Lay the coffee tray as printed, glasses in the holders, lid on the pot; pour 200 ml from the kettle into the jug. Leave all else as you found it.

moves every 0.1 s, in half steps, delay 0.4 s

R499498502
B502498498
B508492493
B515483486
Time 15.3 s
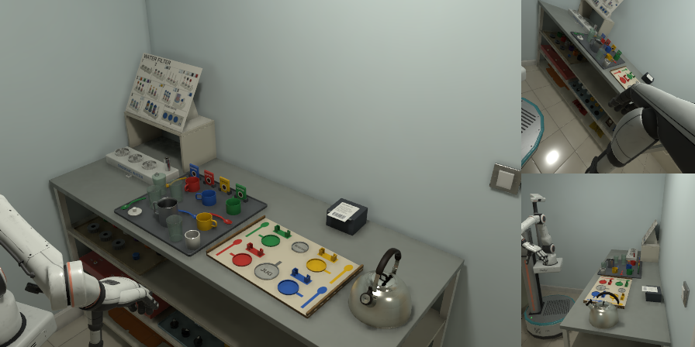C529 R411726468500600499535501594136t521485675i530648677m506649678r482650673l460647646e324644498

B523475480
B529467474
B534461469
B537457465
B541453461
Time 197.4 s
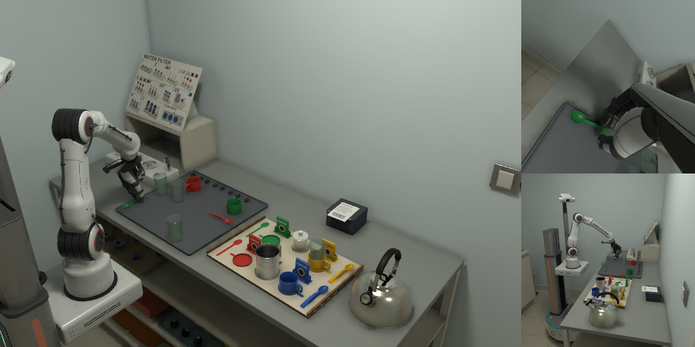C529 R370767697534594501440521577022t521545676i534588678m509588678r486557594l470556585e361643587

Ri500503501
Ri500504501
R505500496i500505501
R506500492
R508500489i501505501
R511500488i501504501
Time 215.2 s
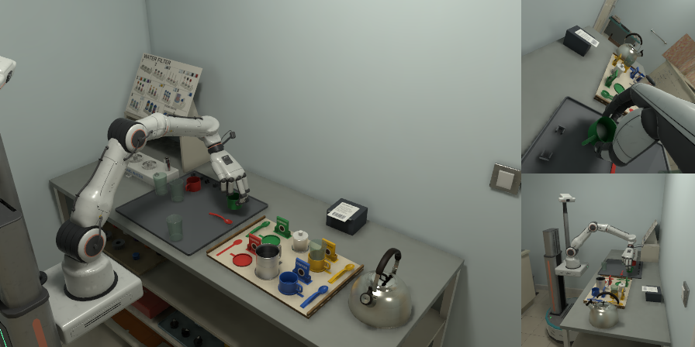C529 R475754671500600500569500428053t521529677i534603678m509603678r486558584l469558576e390661611

R572492393501458498500
R569496394501458498500r499502498
R568500396501458498500
R562508406502462496500
R553518420502468496500
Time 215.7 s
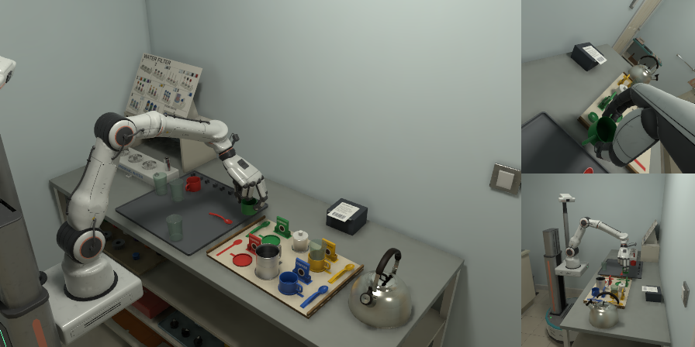C529 R491749646499600500589501455053t521529677i534603678m509603678r486560580l469559573e387650591

R538524441500478496500
R522524466500488496500
R507520486
hold
R498500499500500500500
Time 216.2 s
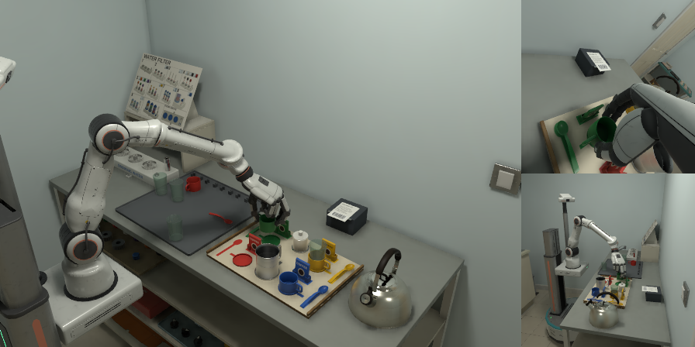C529 R506753623499600500599501487053t521529677i534603678m509603678r485561579l469559572e388647580

hold
hold
hold
R497508501
R496516503
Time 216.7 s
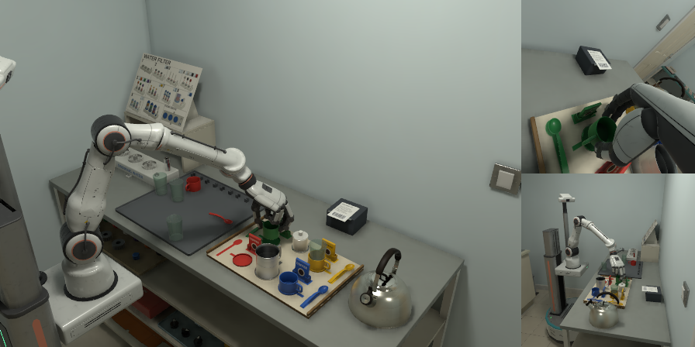C529 R507756621499600500599501489053t521529677i534603678m509603678r485561579l469559572e389647579

R496522503
R499522502
R498522499
R499516497
R499512497
R498508499
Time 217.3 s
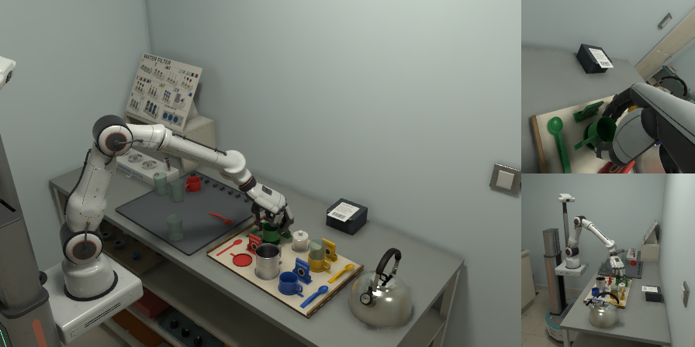C529 R507760622499600500599501489053t521529677i534603678m509603678r485561579l469559572e391648580

hold
hold
Rt502515498i499494499m500493499
Rt501505500i500498500m500498500
Rt500499500i500501500m500501500
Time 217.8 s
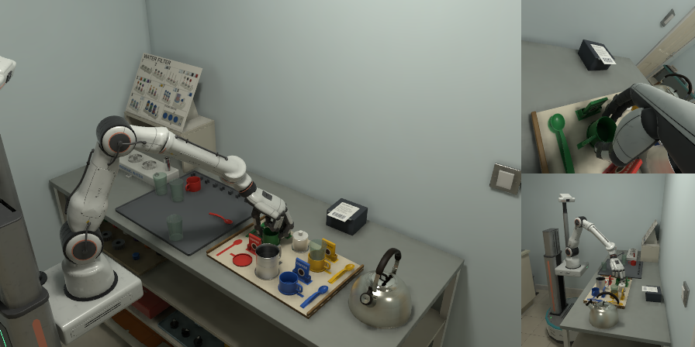C529 R507763622500600500599500489053t521529677i534603678m509603677r485561579l469559572e392649581

Rt500499500i500501500m500501500
Rt500498500i500502500m500502500
Rt500498500i500502500m500502500
Rt500494500i500506500m500506500r500499502l500499502
Ri500506500m500506500l500500504
Rm500504500r500497508l501497507
Rr500498505l501499504
Rr501496506l501498507
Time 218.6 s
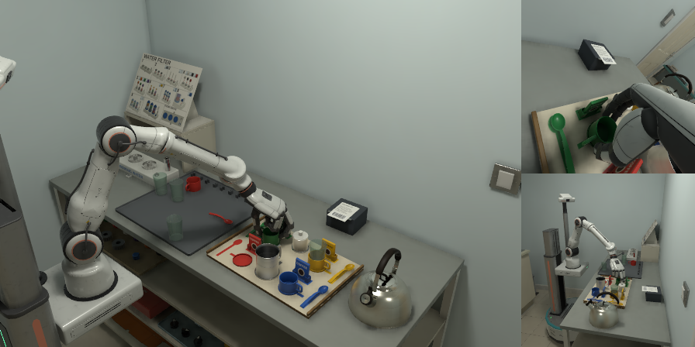C529 R507764622500600500599501489059t521526677i534606678m509606678r485561579l469559572e392649581

R498490499r500498505l501499505
R498478499l501498504
R498464499r500500503l501500502
R498456499r500501502l501500501
R498460499r500501502
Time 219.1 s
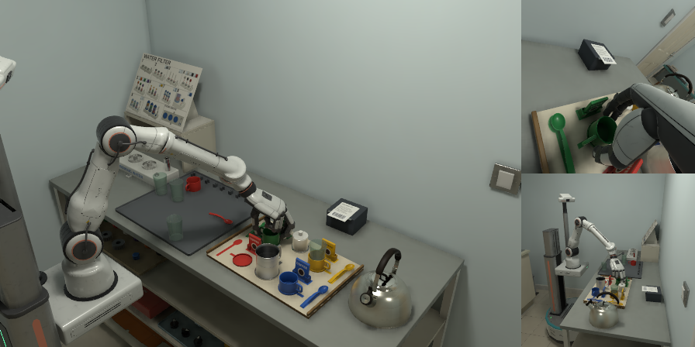C529 R507764622499600500599501489069t521521677i534611678m509612678r486556588l469556581e392649581

R498472499r500501502
hold
hold
hold
R494498503500506500500t500506500i500495500m500494500
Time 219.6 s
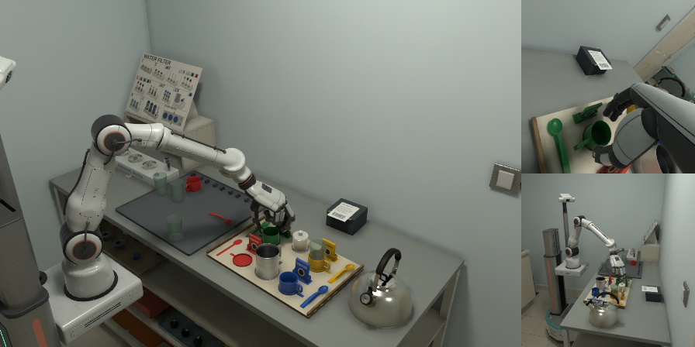C529 R507755622500600500599500489069t521521677i534611678m509612678r486556593l470556584e389647579

R486496509500516500500t500512500i500489500m500489500
R475496518498530499500t500512500i500488500m500488500
R464496526498542499500t500511500i500488500m500488500
R456498533498550499500t500510500i500488500m500488500
R452498536499554502500t500511500i500490500m500494500
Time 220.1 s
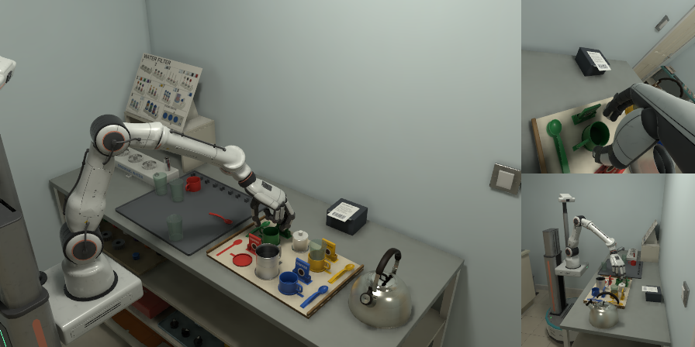C529 R506754623499600500599501486063t521524677i534608678m509608678r486557594l470556584e388647580

R451498538499556502500t500504500i500495500m500495500
R451496538499556502500t500505500i500498500m500497500
R451498538498556504500t500504498i499497499m500496499r500500499
R451498538498556504500t500503500i500499500m500499500r499500500
R451498538498556504500
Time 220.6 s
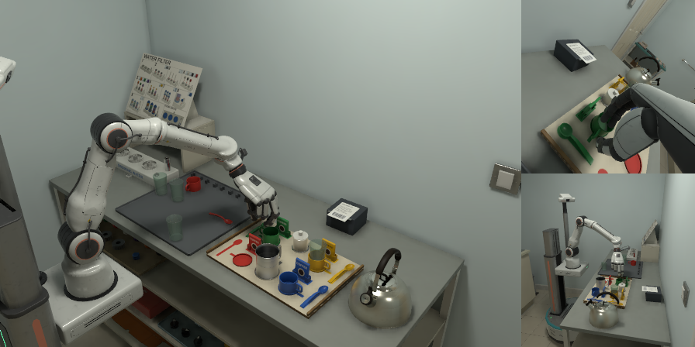C529 R496753631501600501583500445027t521542677i534589678m509591678r486557594l470556584e389649588

R452498536499556502500r500500501
R449498537501558503500
R449498537500558504500
R451498538500556504500
R453500539501556503500
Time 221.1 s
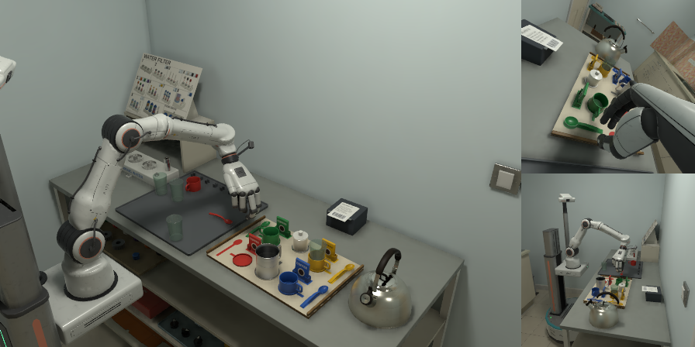C529 R482752642502600500538500408022t522545677i534588678m509588678r486557594l470556584e394657601

R451498538501556503500
R451500538500558504500
R452504536501558503500
R452508536501556503500
R456514533501552503500
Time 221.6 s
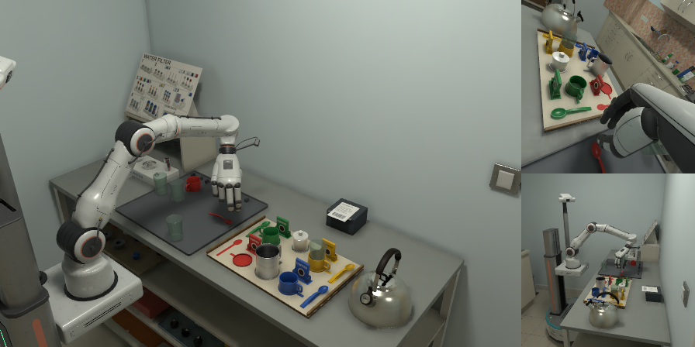C529 R471752652502600500491500400022t521545677i534588678m509588678r486557594l470556584e400667611

R463524528501546503500
R476528517503528504500
R487524507504514502500
R493514501
hold
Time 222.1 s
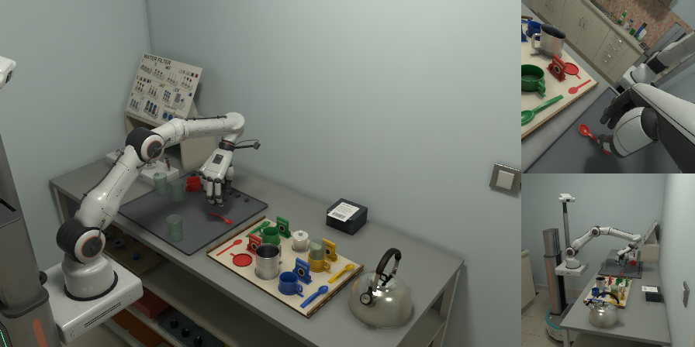C529 R458754662501600499443500418022t521545677i534588678m509588678r486557594l470556584e405675617

hold
hold
R500512496
R501526494
R501536494500502500500
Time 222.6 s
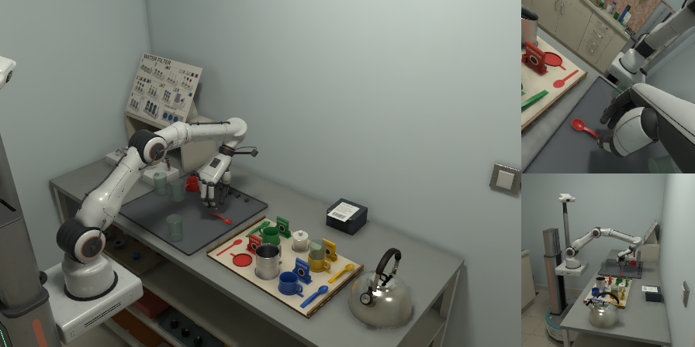C529 R456758664501600500435500424022t521545677i534588678m509588678r486557594l470556584e405675617

R500538496
R498536495
R498528495
R499520497
R499514497
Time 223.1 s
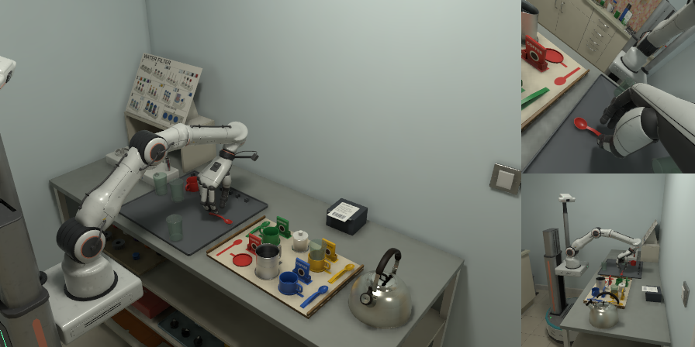C529 R456765663500600500434500425022t521545677i534588678m509588678r486557594l470556584e406677618

R499508497
R499504497
Rt500499500
hold
Rt500503500i500497500m500497500
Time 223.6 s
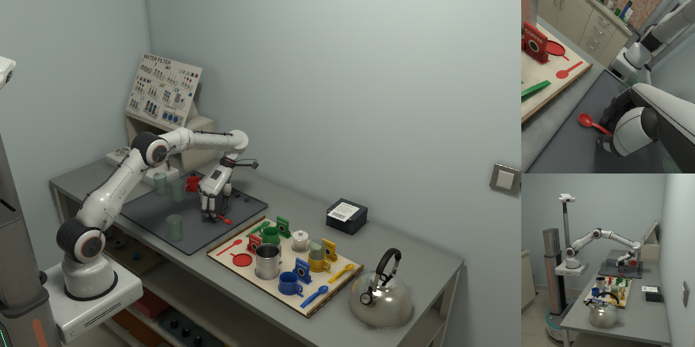C529 R456771663501600500434501425021t521545677i534588678m509588678r486557594l470556584e407677618

R499502497499500502500t500505500i500495500m500495500
Ri500495500m500495500
Rt500506500i500495500m500495500
R497502496t500507500i500495500m500495500
Rt500507499i500494500m500495500
Rt500509499i500494500m500495500
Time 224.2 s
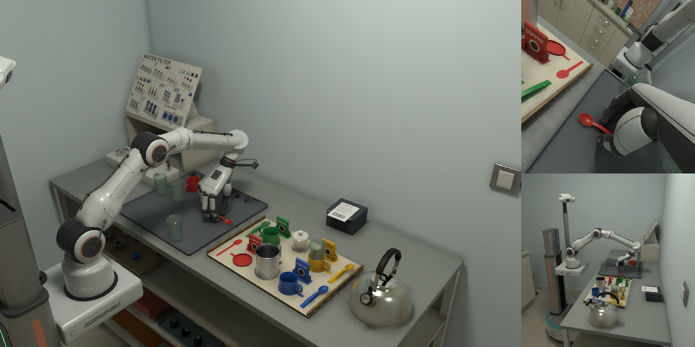C529 R456771663501600501434501425015t521548677i534584678m509584678r486557594l470556584e407678618

Rt500509499i500494500m500495500
R497500496t500506498i499498499m500499499
R497490496t501509497i498497498m500498498r500501497l500500498
R497474496r500500496l500500496
R499460493500496500500t501507498r500500496
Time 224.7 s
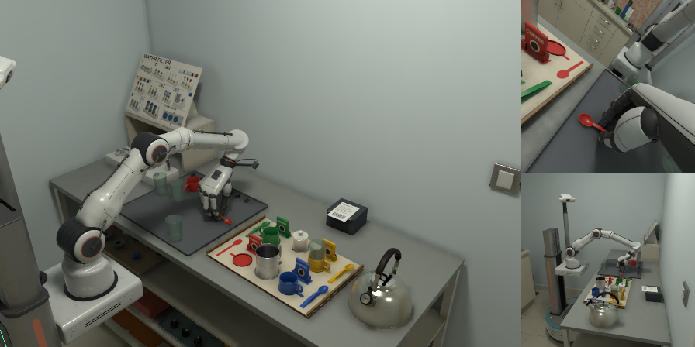C529 R456771663501600501434501425005t521551678i535577679m509578679r486557594l470556584e407678618

R501458485500488500500m499496498r500500496l501501496
R509466466500472500500r500500496l501501497
R512474447500458500500
R514484438498450499500r500501497l500501497
R515490433498446499500
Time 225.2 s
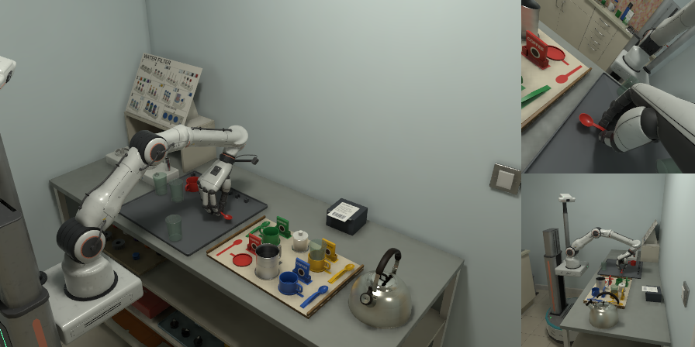C529 R456764661500600501437501422005t521552677i533578678m509579678r486557589l470556580e405675616

R516494430498442499500
R516496430498442499500m500497499r499502498
R516498430498444499500
R516498430498444499500
R515496431498442499500
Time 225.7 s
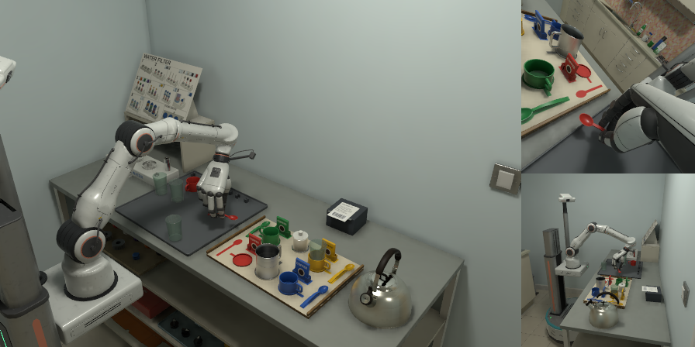C529 R461760643500600501485501401005t521552677i533578678m509578678r486558585l470558576e396661606

R515496431499442497500
R516498430499444497500
R515500431499444497500
R515504436499448497500
R512506443499454497500
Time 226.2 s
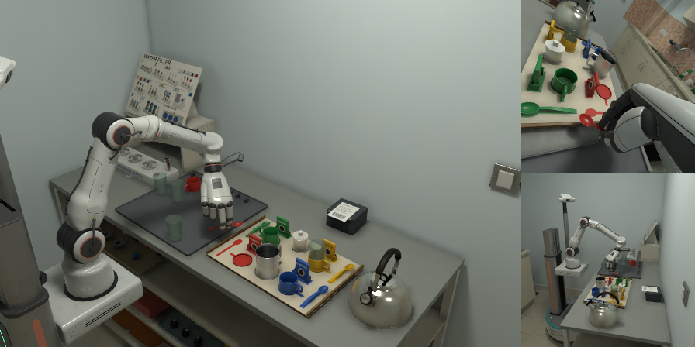C529 R465760627499600501534501406005t521552677i533578678m509579678r486559584l469558576e384648590

R507510461499468497500
R503510477499480497500
R503508490
hold
hold
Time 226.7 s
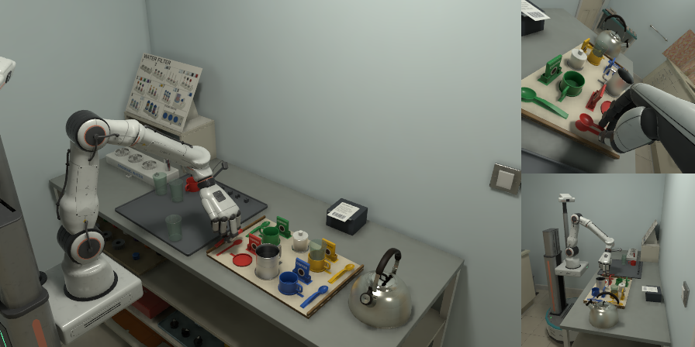C529 R468762611499600501572501431004t521552677i533578678m509579678r486559584l469558576e373642576

hold
R498510499500498500500
R500520500
R500524500
R500522500
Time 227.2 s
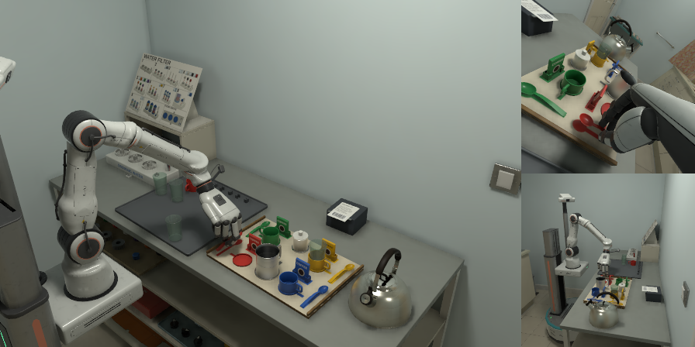C529 R469762610500600500573500432004t521552677i533578678m509579678r486559584l469558576e372642575

R498518499
R500512500
hold
hold
hold
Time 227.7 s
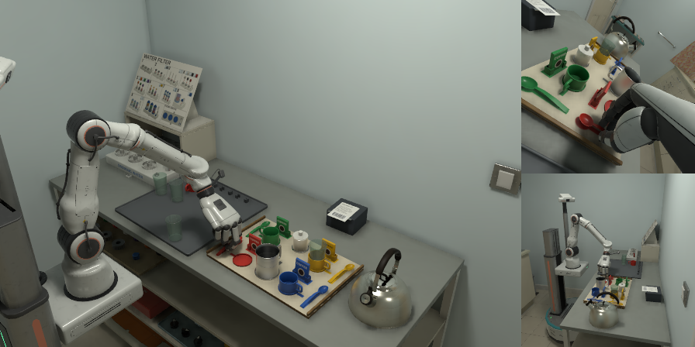C529 R469768611500600500574500433004t521552677i533578678m509579678r486559584l469558576e375643578

hold
hold
hold
hold
Rt500505499i500498500
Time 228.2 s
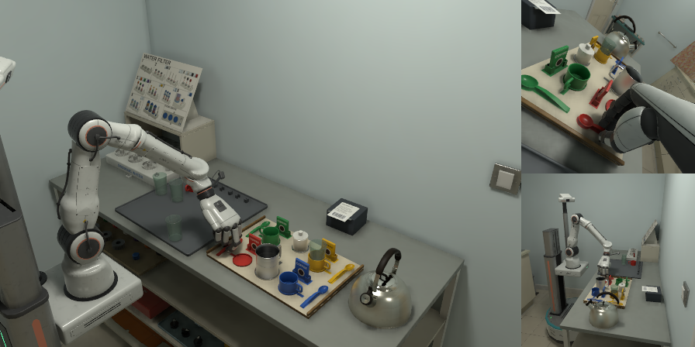C529 R469769611500600500574500433004t521552677i533578678m509578678r486559584l469558576e375643578

Rt500502500i500499500m500499500
Rt500499500i500501500m500501500
Rt500499500m500502500
Rt500498500i500502500m500502500
Rt500498500i500503500m500503500
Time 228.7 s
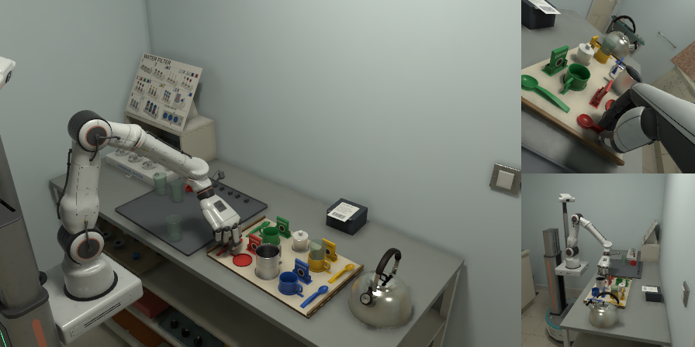C529 R469769611500600500574500433005t521551678i534578679m509579678r486559584l469558576e375643578

Rt500495500i500505500m500505500r500499502l500499501
Rt501496499m500503500r500499503l500499502
hold
Rr500500503l500500502
R498498499t500501500r500500503l501500502
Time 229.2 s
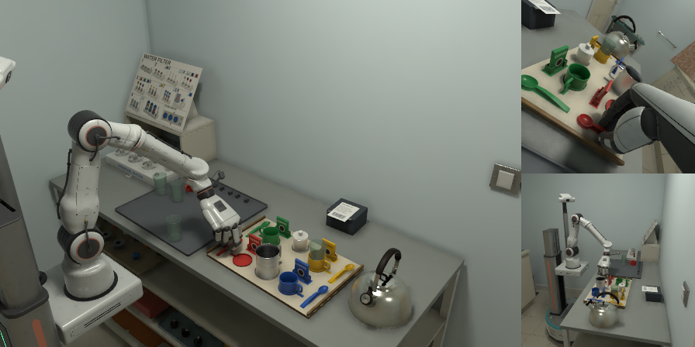C529 R469769611500600500574500433011t521550677i534582678m509583678r486559584l469558576e375643578

R498488499t500502500r500500503l501500502
R498476499r500500503l501500502
R500456500r500500503l500500502
R500444500r500500503l500500502
R501452498r500500503l500500502
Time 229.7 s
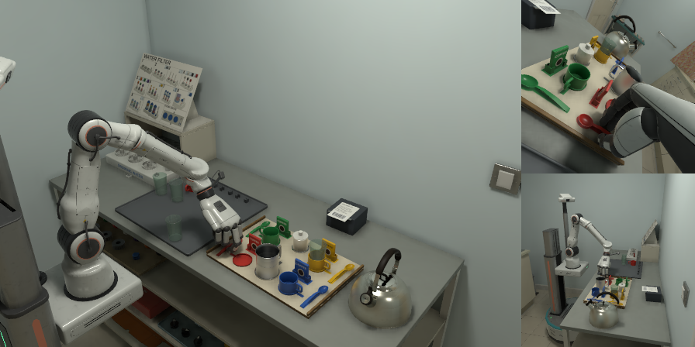C529 R469768611500600500574500433015t522548677i534584678m509584678r486558589l469557580e375643578

R499468497r500499502l501500502
R500486500
R500494500l501499501
Rl500499501
hold
